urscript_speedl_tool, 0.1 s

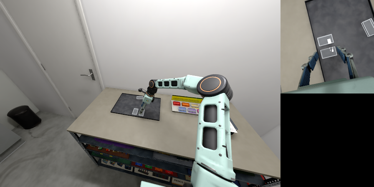R 13 602 583, -33 94 8, 21 -1 98, 78. Base. Camera 665, 0 60 80, 100 0 0

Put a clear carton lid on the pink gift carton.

speedl(in_tool([0.003, 0.000, 0.005, 0.00, 0.00, 0.00]), a=5)
rq_move(112)
set_base([0.000, 0.000, 0.00])
